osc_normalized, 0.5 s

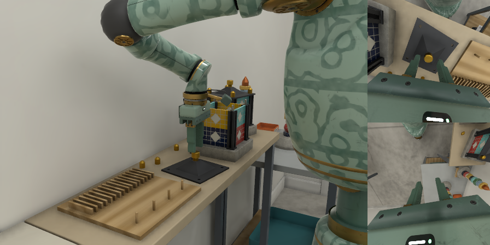R 361 -347 372, 1 0 -100, 78 62 1, 34. L 385 186 75, -1 -1 -100, -55 84 0, 44. Base. Camera -383 701 379, 82 -51 -25, -53 -85 0

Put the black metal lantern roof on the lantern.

[0.000, 0.000, 0.000, 0.000, 0.000, 0.000, 0.37, 0.002, -0.002, -0.169, 0.012, -0.008, 0.000, 0.20, 0.000, 0.000, 0.000]
